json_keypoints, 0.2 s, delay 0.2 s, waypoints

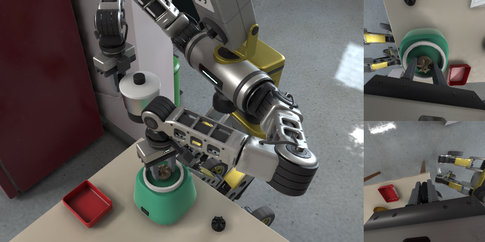R 361 -114 973, 0 -1 -100, -96 -28 0, 16. L 385 173 897, 0 0 -100, 100 -3 0, 36. Base. Camera 624 630 1609, -38 -59 -72, -84 55 0
{"right": {"points": [360.8, -112.9, 1093.4, 378.3, -108.5, 973.4, 343.9, -118.5, 973.4]}, "left": {"points": [385.7, 173.5, 1017.1, 413.7, 172.5, 897.0, 357.3, 174.0, 897.1]}, "base": [0.0, 0.0, 0.000]}

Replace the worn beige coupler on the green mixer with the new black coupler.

{"right": {"points": [361.7, -113.3, 1094.7, 371.1, -110.3, 974.7, 352.0, -116.1, 974.7]}, "left": {"points": [386.4, 172.3, 1017.3, 392.4, 180.1, 897.3, 379.8, 164.4, 897.3]}, "base": [0.0, 0.1, -0.001]}
